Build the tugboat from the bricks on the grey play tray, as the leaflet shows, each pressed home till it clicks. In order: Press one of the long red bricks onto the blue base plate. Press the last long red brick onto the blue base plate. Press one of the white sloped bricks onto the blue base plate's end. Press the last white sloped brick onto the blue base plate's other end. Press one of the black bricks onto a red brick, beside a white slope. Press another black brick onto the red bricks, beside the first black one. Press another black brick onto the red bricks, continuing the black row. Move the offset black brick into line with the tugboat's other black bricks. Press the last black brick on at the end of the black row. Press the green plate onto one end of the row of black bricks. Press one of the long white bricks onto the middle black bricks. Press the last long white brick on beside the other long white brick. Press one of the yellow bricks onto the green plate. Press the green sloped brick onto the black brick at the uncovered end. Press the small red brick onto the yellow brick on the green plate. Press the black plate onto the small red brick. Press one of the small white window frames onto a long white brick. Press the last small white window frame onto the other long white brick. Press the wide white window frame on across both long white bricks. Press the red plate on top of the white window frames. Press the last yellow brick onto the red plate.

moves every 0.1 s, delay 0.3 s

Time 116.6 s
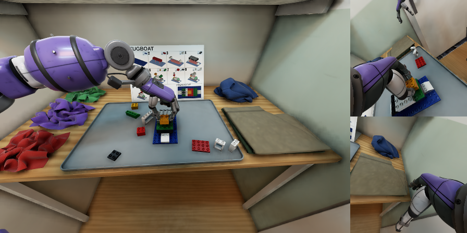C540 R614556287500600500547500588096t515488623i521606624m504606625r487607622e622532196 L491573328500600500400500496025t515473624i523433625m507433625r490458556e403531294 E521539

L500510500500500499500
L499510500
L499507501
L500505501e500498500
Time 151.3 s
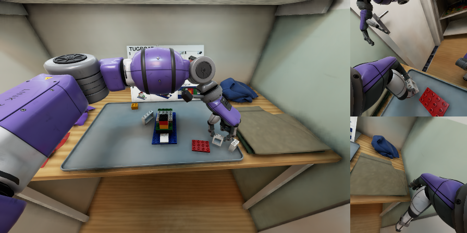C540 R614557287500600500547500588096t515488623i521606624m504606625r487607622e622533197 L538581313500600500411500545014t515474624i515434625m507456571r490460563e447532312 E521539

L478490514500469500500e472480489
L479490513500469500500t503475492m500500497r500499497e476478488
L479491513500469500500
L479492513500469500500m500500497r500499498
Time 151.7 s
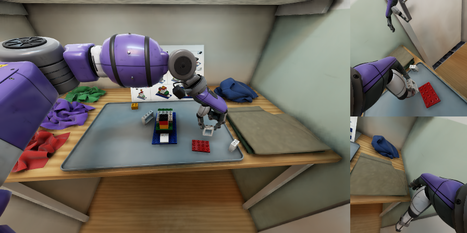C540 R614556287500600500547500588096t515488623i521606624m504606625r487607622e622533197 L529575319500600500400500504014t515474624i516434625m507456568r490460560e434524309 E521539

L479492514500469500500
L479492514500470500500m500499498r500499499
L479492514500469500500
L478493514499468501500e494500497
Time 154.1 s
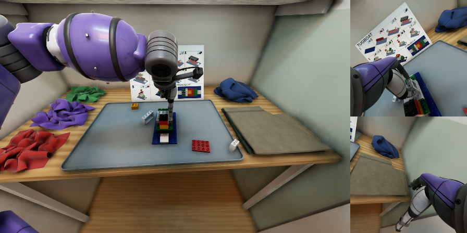C540 R614557287500600500547500588096t515488623i521606624m504606625r487607622e622533197 L497569340499600499506499400015t516474624i516434625m507455563r490457555e423515303 E521539

hold
L499501500500504500500
L499501500500508500500
L498502500
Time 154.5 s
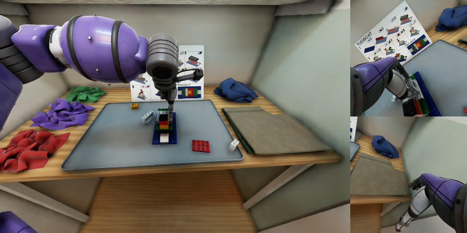C540 R614557287500600500547500588096t515488623i521606624m504606625r487607622e622533197 L497570340499600499506499400015t516474624i516433625m507455563r490457555e423516303 E521539

L499502500e498497498
L500504500e499497499
L501506500
L500508500
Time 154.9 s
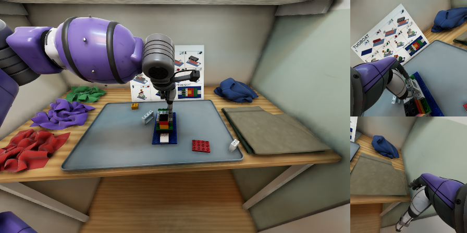C540 R614556287500600500547500588096t515488623i521606624m504606625r487607622e622533197 L496570340499600499499499400015t517474624i516434625m507455563r490457555e422517303 E521539

L500509500
L500508500
hold
hold
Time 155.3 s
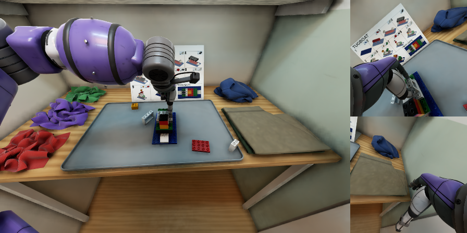C540 R614557287500600500547500588096t515488623i521606624m504606625r487607622e622533197 L496571340499600500499500400015t517474624i516434625m507455563r490457555e422516303 E521539

L499503500t500487497i501512497
L499500500t500499500i500500501
L499500501t500501500i500499500
L500499500t500502500i500499500
L500492500i500498499
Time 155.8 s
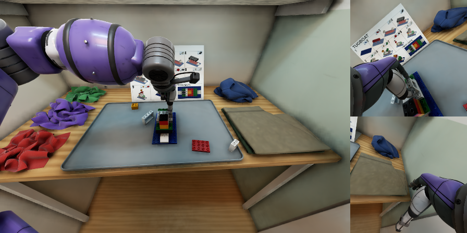C540 R614557287500600500547500588096t515488623i521606624m504606625r487607622e622533197 L496571340499600500499500400015t516474624i515433625m507455563r490457555e422516303 E521539

L502484499500501500500t500502500i500498500
L513481493500506500500t499504500i500495500m500501504r500502504
L527484486500512500500i500496500m500502507r500503506
L541492479500517500500m500502507r500503507e523490506
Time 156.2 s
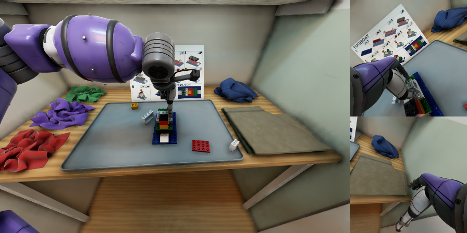C540 R614556287500600500547500588096t515488623i521606624m504606625r487607622e622533197 L496569340499600499499499400019t516477624i515431625m507455563r490457555e422516302 E521539

L550503475500521500500t499501500m500500506r500501506e530494509
L552510473500522500500m500499504r500500504e533499510
L552513472500522499500m500499503r500500503e534503510
L551515473500522499500e534505509
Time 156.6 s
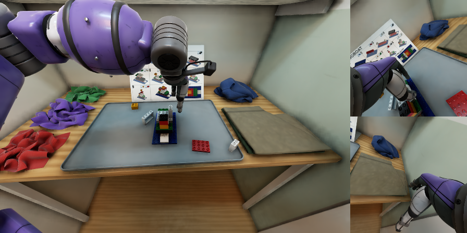C540 R614556287500600500547500588096t515488623i521606624m504606625r487607622e622533197 L509564334499600499480499402023t516480624i515426625m507458570r490460562e427512304 E521539

L551516474500521499500r500500501e536507508
L549518475500520499500e537508506
L546518476500519499500
L539517480500517499500
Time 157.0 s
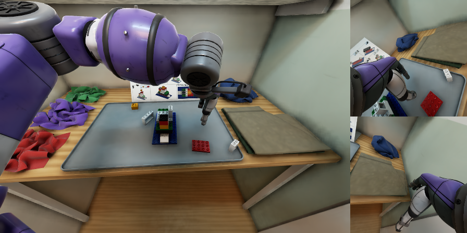C540 R614557287500600500547500588096t515488623i521606624m504606625r487607622e622533197 L530570322499600500451499413024t515480624i515426625m507456574r490460566e441513308 E521539

L531515484500513499500
L521513489500509499500
L513511493500506499500
L506506497
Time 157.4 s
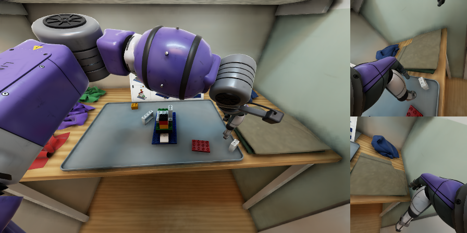C540 R614556287500600500547500588096t515488623i521606624m504606625r487607622e622533197 L548576313499600500430500429024t515480624i515426625m507456574r490460566e456516310 E521539

hold
L500500500
hold
L500501500
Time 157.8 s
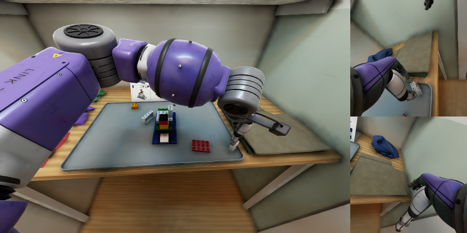C540 R614556287500600500547500588096t515488623i521606624m504606625r487607622e622533197 L553580310500600501425500434024t515480624i515426625m507456574r490460566e462520310 E521539

L500504500
L500509500
L500514500e502505501
L500516500e501506501
L500511500e500505501
Le501501500
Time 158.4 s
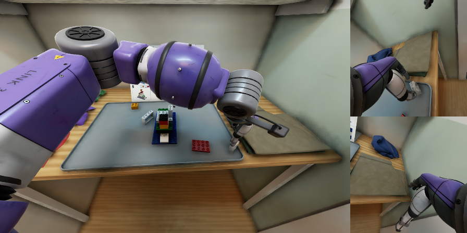C540 R614556287500600500547500588096t515488623i521606624m504606625r487607622e622533197 L553582311500600501425500434024t515480624i515426625m507456574r490460566e462521311 E521539

hold
hold
L500501500t500497500i500502500
L500502500499501500500t500495500i500504500
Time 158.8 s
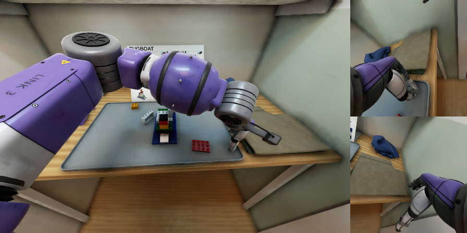C540 R614557287500600500547500588096t515488623i521606624m504606625r487607622e622533197 L553586311500600500425500434024t515480624i515426625m507456574r490460566e462523311 E521539

Lt500495500
Lt500496500i500504500
Lt500496500i500504500
L499499500t500496500i500504500
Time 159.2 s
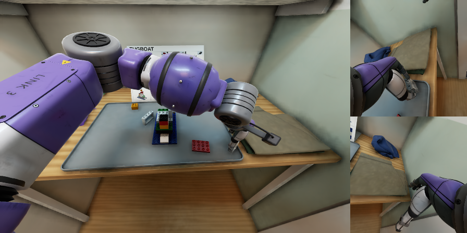C540 R614557287500600500547500588096t515488623i521606624m504606625r487607622e622533197 L554587311500600500425500434021t515478624i515428625m507456574r490460566e462523311 E521539

L497492501500498500500t500495499
L492483503500497500500t501486496i502513496m500500498r500499498
L480475509500493500500t502477492i503523492m500500497r500500497
L467470515500488500500t502476492i504524492m500500497r500500497
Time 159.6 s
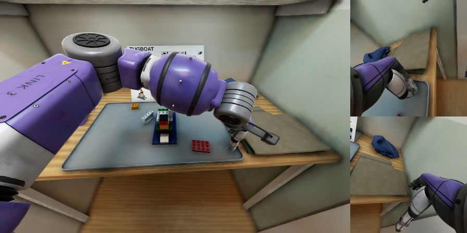C540 R614557287500600500547500588096t515488623i521606624m504606625r487607622e622533197 L553587311500600500424500435016t515475625i515431625m507456574r490460566e462523311 E521539

L457467519500484500500t502475492i504524492m500500497r500500497e463481495
L452466520500482500500t502476492m500500497r500500497e460480492
L450468521500481501500m500500497r500500497e459482490
L448469522500481501500m500500497r500500497e459485488
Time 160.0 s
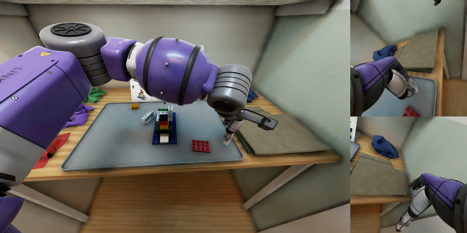C540 R614557287500600500547500588096t515488623i521606624m504606625r487607622e622533197 L546578314500600500432500427013t515473624i515432625m507456571r490460563e454518310 E521539

L447472522500481501500
L445474523500480501500t503476492m500500497r500499497e460502489
L444479524500479501500
L444486524499479501500e466512490
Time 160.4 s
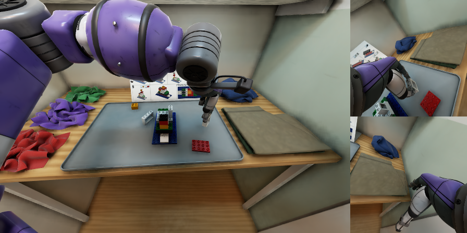C540 R614556287500600500547500588096t515488623i521606624m504606625r487607622e622533197 L525564322501600500453500412013t515473624i516432625m507456567r490460559e437511306 E521539

L445495524500479501500m500499498r500499499e468515490
L448508523500481501500
L461521517500485501500
L476530511500491501500
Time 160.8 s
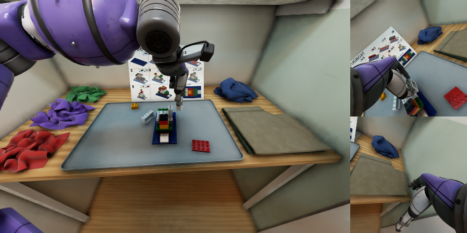C540 R614556287500600500547500588096t515488623i521606624m504606625r487607622e622533197 L502555332501600500480500402013t515473624i516432625m507456564r490459557e421513301 E521539

L490528505500496501500
L496521502
L499511500
L500504500
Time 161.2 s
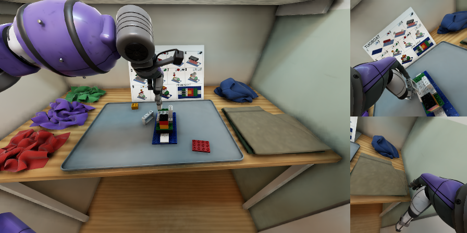C540 R614556287500600500547500588096t515488623i521606624m504606625r487607622e622533197 L486562339500600500501500400014t515473624i516432625m507455563r490458556e412520298 E521539

hold
hold
L500503499502498501500
L500506499503497501500t504476492r500499500
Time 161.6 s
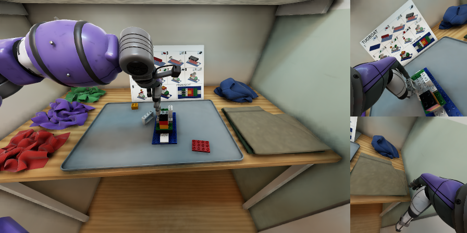C540 R614557287500600500547500588096t515488623i521606624m504606625r487607622e622533197 L485568339499600500503500400014t515473624i516432625m507455563r490458556e411523298 E521539

L500507499502497501500
L500505499
L500503499
hold
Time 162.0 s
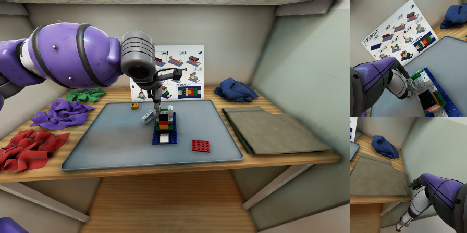C540 R614557287500600500547500588096t515488623i521606624m504606625r487607622e622533197 L485569339499600502505502400014t515473624i516432625m507455563r490458556e412523299 E521539

hold
L500504500
L500506500
L500509500
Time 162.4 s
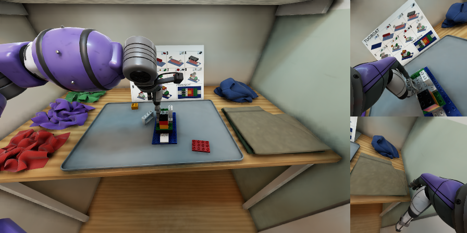C540 R614557287500600500547500588096t515488623i521606624m504606625r487607622e622533197 L485570339498600503506503400014t516473624i516432625m507455563r490457556e412523299 E521539

L500509500
L500508500499500500500
hold
hold
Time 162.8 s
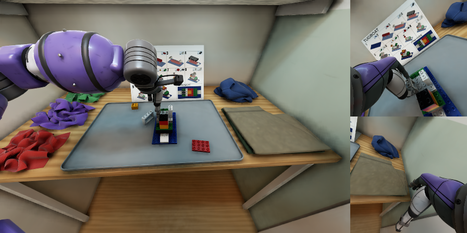C540 R614556287500600500547500588096t515488623i521606624m504606625r487607622e622533197 L485571339498600503506503400014t516472624i516432625m507455563r490457556e412524300 E521539

L500504500t502488497i501513497
L500501500t501500500i500500501
L500500500t500501500i500499500
L500499500t500501500i500499500
L500490500t500502500i500499499e501493499
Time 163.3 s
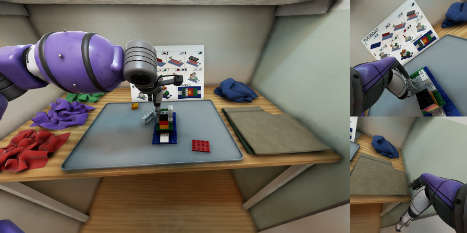C540 R614557287500600500547500588096t515488623i521606624m504606625r487607622e622533197 L485571339499600503506503400014t515472624i516432625m507455563r490457556e412524300 E521539

L498482501500502500500t500502500i500498500e497490496
L491483506500510499500t500504500i500497500
L483493512499519499500t500505500m500501504r500501503
L476506517499525499500m500501506r500502506
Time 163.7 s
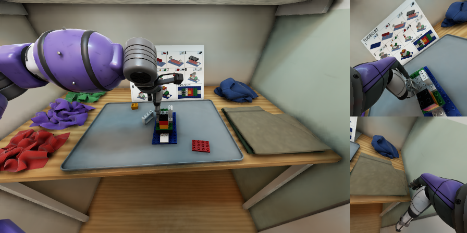C540 R614557287500600500547500588096t515488623i521606624m504606625r487607622e622533197 L485570339498600502506502400018t515475624i516429625m507455563r490457556e412523299 E521539

L475519518499527499500m500500506r500503507
L477527516499525500500i499500500m499500506r500502506
L481528513499521500500m499500505
L487526509500515500500m500500504r500500502
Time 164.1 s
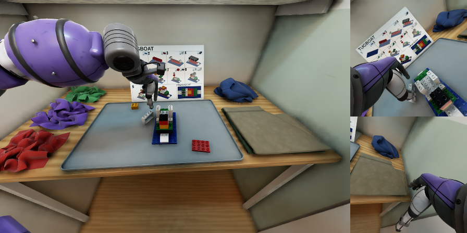C540 R614556287500600500547500588096t515488623i521606624m504606625r487607622e622533197 L479567343499600501483501402023t515479624i516426625m507456566r490458559e403525293 E521539

L493520505500508499500m500500502
L497511502r500500501
L499504500500501500500m500500501
hold
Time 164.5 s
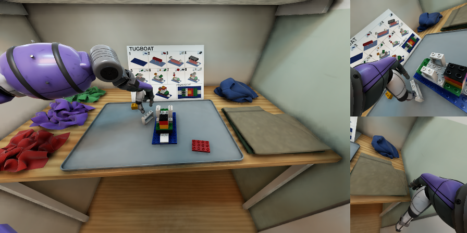C540 R614556287500600500547500588096t515488623i521606624m504606625r487607622e622533197 L471577349500600500454500411024t515480624i515426625m506456573r490460565e396531287 E521539

hold
L500504500t500503500i500497500
L500509500t500509500i500491500
L500515500t500514500i500486500
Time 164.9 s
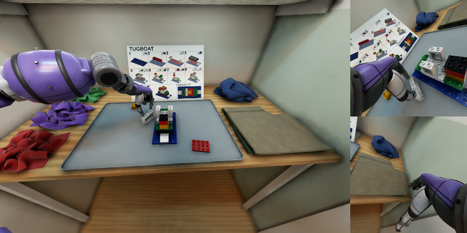C540 R614556287500600500547500588096t515488623i521606624m504606625r487607622e622533197 L470580349500600500451500413024t515480624i515426625m506457574r490460566e395532286 E521539

L500516500t500513500i500487500
L500511500500501500500
hold
hold
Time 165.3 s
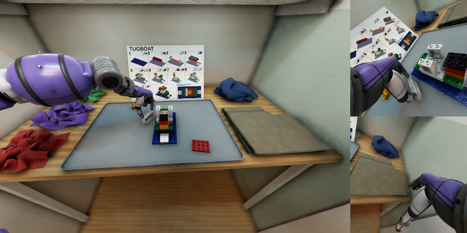C540 R614556287500600500547500588096t515488623i521606624m504606625r487607622e622533197 L470584349500600500451500413036t515488624i515418626m506456574r490460566e395533286 E521539

hold
L501500500t500495500i500502500
L501501500t500493500i500505500
hold
Lt500495500i500505500
Lt500500501i500501500
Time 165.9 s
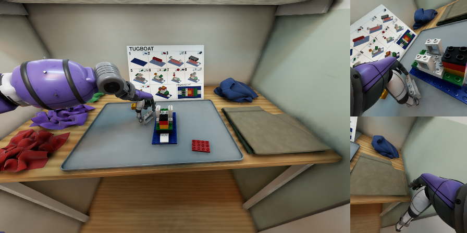C540 R614556287500600500547500588096t515488623i521606624m504606625r487607622e622533197 L470586349500600500451500413047t515495624i515410625m506456574r490460566e395534286 E521539

L500499500t501491500i501509500m500500499r500500499e501496501
L500492500t501480498i501519499m500500497r500500497
L500482499500501500500t501473495i502526496
L503469499500505500500i502526496m500500497r500500497
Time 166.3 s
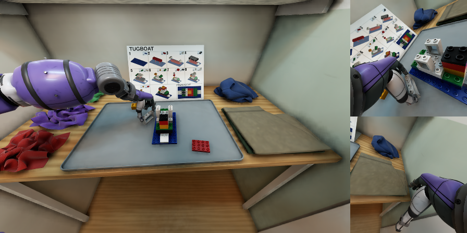C540 R614556287500600500547500588096t515488623i521606624m504606625r487607622e622533197 L470587349500600500451500413041t515491625i515414625m506456574r490460566e395534286 E521539

L508459499500511500500t502474495i503527496m500500497r500500497
L514457498500519500500m500500497
L517460498500525500500m500500497r500500497
L518468498500527500500e513489511
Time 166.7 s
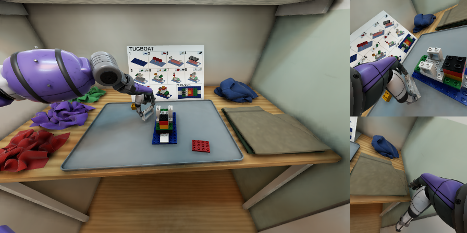C540 R614557287500600500547500588096t515488623i521606624m504606625r487607622e622533197 L471578349500600500447500415037t515488624i515416625m506456571r490460562e395532286 E521539

L519475497499528500500m500500497r500499497e514490512
L519481497499528500500e517492514
L518485498500527500500m500500497r500499498e519494515
L518489498500526500500e519495514
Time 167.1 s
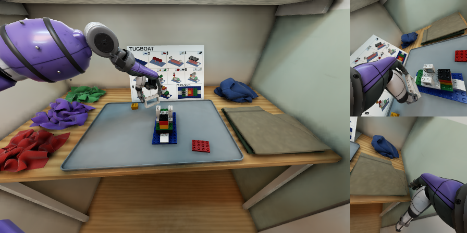C540 R614557287500600500547500588096t515488623i521606624m504606625r487607622e622533197 L478562348500600500420500439037t515488624i516416626m506456567r490460559e399528290 E521539

L517492497500525500500
L514498498500521500500m500499498r500498499
L512502498500518500500
L508508499500512500500
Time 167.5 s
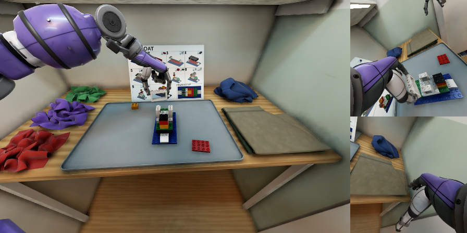C540 R614557287500600500547500588096t515488623i521606624m504606625r487607622e622533197 L486556347500600500403500474037t515488624i516416626m506456564r490459557e407525296 E521539

L505510499500507500500
L501507500
L500503500
hold
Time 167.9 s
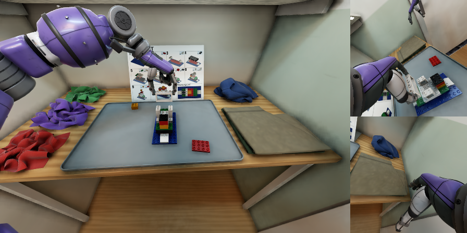C540 R614557287500600500547500588096t515488623i521606624m504606625r487607622e622533197 L490558346500600500400500497038t515488624i516416626m506455562r490457556e413525300 E521539

hold
L499505500
L499510500500499499500
L499515499
L499517498
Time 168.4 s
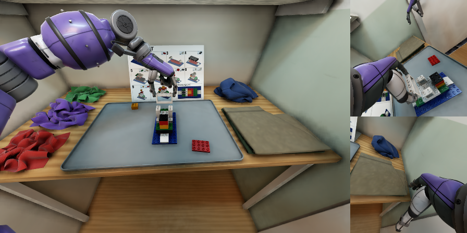C540 R614557287500600500547500588096t515488623i521606624m504606625r487607622e622533197 L490559346500600500400500498038t515488624i516416626m506455562r490457556e413526301 E521539

L500517498
L500517499
L500513500
L500508500
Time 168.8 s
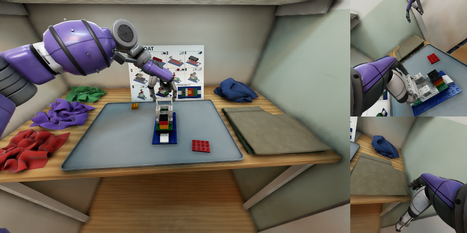C540 R614557287500600500547500588096t515488623i521606624m504606625r487607622e622533197 L490565346501600500400501497038t515488624i516416626m506455562r490457556e412529300 E521539

hold
hold
hold
L500498500
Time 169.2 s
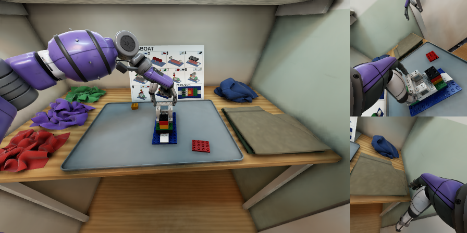C540 R614557287500600500547500588096t515488623i521606624m504606625r487607622e622533197 L490570346501600500400501497038t515488624i516416626m506455562r490457556e411531300 E521539

L500494500e500493500
Re500498499 L500494500e500494500
L500496500
hold
hold
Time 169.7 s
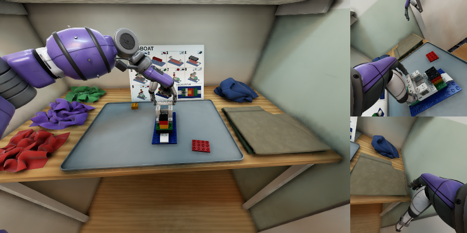C540 R614556287500600500547500588096t515488623i521606624m504606625r487607622e622532197 L490568345501600500400501497038t515488624i516416626m506455562r490457556e411529299 E521539

Lt503474496i501527496
L500501500
L500503500
L500505500
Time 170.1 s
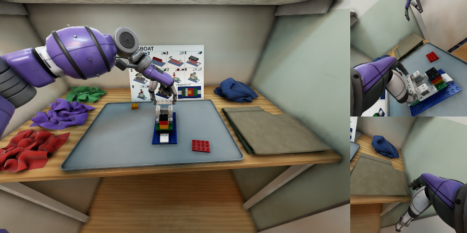C540 R614556287500600500547500588096t515488623i521606624m504606625r487607622e622532196 L490568346501600500400501497038t515488624i516416626m506455562r490457556e411529300 E521539

L500506500
L500505500
L500503500
hold
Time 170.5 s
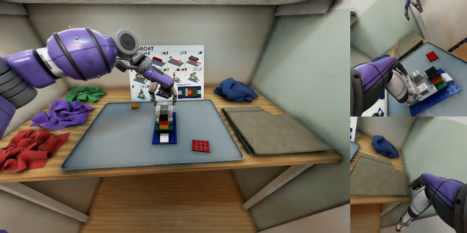C540 R614556287500600500547500588096t515488623i521606624m504606625r487607622e622532196 L490569346501600500400501497038t516488624i514416625m506455562r490457556e411529300 E521539

hold
L499502499499502500500t501473495
L499502498499504500500
L500502499500504500500
L500502500
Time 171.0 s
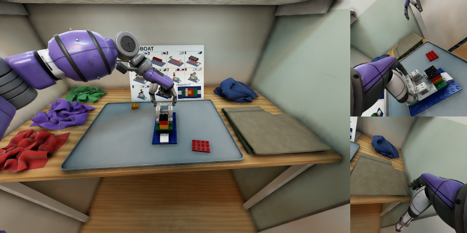C540 R614556287500600500547500588096t515488623i521606624m504606625r487607622e622532196 L490570346501600500400501497038t516489624i514416625m506455562r490457556e411530300 E521539

L500505500
L500509500
L500512500
L500514500
